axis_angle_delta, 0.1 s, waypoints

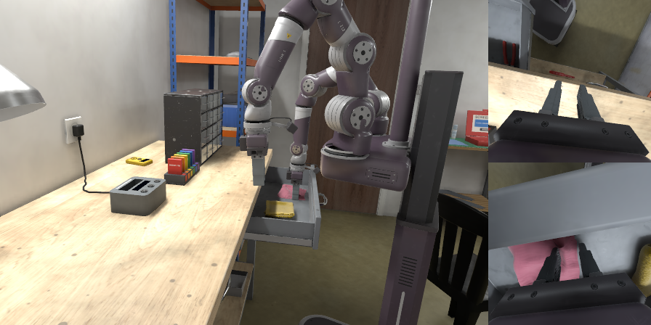R 342 -250 15, -1 -1 -100, -34 94 -1, 36. L 236 366 285, -8 -3 -100, -38 92 0, 32. Base. Camera -126 1128 562, 46 -85 -27, -88 -48 4

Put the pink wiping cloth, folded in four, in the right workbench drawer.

right position: 0.0 0.0 0.6; rotation: 0.70 0.49 0.51 0.6; gripper: 3.6
left position: 0.1 -0.1 0.0; rotation: -0.05 -0.06 -1.00 0.3
base: 0.0 0.0 0.0
